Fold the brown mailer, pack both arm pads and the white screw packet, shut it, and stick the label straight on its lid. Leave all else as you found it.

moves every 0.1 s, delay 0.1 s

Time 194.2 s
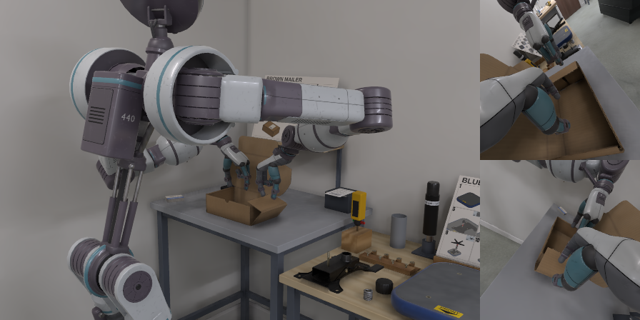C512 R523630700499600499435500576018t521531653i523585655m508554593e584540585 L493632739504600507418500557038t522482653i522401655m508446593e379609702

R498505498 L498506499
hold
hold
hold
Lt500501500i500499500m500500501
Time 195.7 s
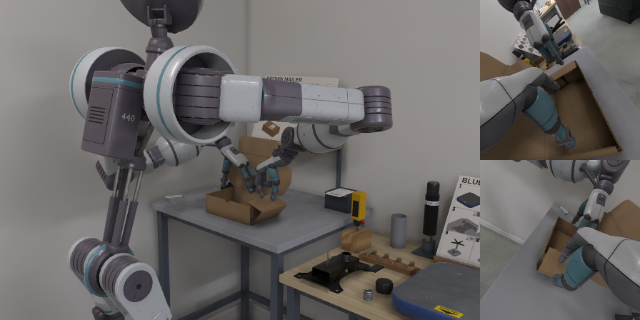C512 R523631699499600499435500576018t521531653i523585655m508554593e584540585 L493633739504600507418500557119t521514652i530371654m506372655e378609702

Rt500496501i500506502m500500504
Rt500483502i500516502m499505523
Rt500469502i504534501m498531551
Rt501466499i506536498m497560554
Rt501470496i506527497m499569537
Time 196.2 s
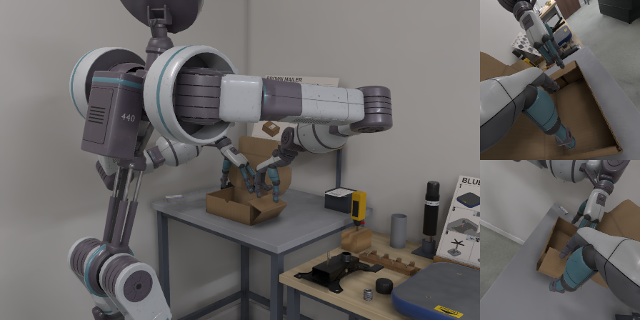C512 R523631699499600498435500576059t521509656i524609657m507567631e584540585 L493633739504600507418500557119t521514652i530371654m506370655e378609702

Ri504514497m500541512
Rm500522501
Rm500509499
Rm500508500
hold
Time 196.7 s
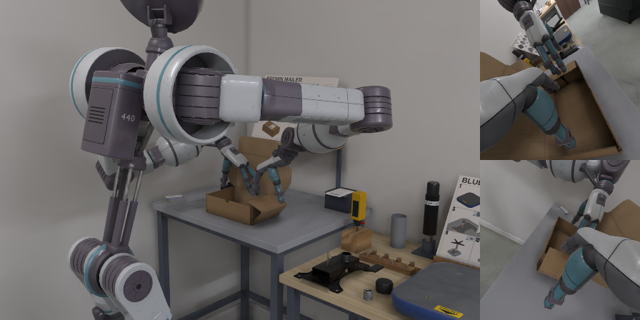C512 R523631699499600498435500576119t522486652i530629654m506628654e584540585 L493633739504600507418500557119t521514652i530371654m506370655e378609702

hold
hold
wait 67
Ri498501500m500484500
Ri495501499m500452488
Ri493500499m501430459
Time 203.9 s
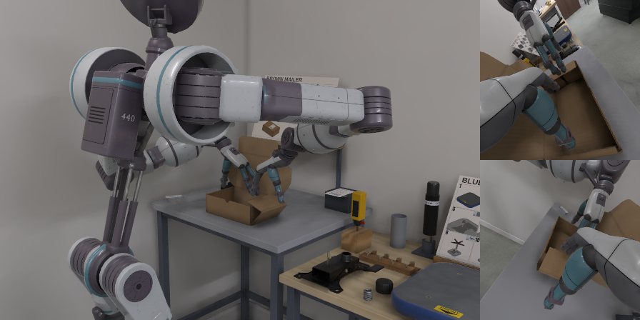C512 R523632699499600498435500576119t522486652i529629654m506622655e584540585 L493634739504600507418500557119t521514652i530371654m506370655e378609702

Ri494500499m502442442
Rm502471452
hold
Rm501499493
Rm500500497
